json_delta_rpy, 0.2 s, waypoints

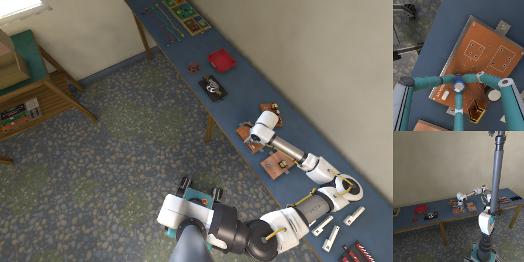R 523 -198 35, 4 -3 -100, 76 -65 5, 14, tips 0 -11 197, 10 7 198, -13 9 198. Base. Camera 101 12 1008, 36 12 -93, 32 -95 0

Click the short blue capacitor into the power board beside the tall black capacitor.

{"arm": {"position": {"x": -2.2, "y": 0.6, "z": -15.2}, "rotation": {"roll": 0.1, "pitch": 0.7, "yaw": 0.0}, "grip": 0.24, "thumb": {"thumb_x": 0.0, "thumb_y": 29.5, "thumb_z": -12.7}, "index": {"index_x": -39.3, "index_y": -23.7, "index_z": -22.4}, "middle": {"middle_x": 40.2, "middle_y": -24.6, "middle_z": -21.9}}, "base": {"forward": 0.0, "left": -0.8, "turn_left": 0.0}}
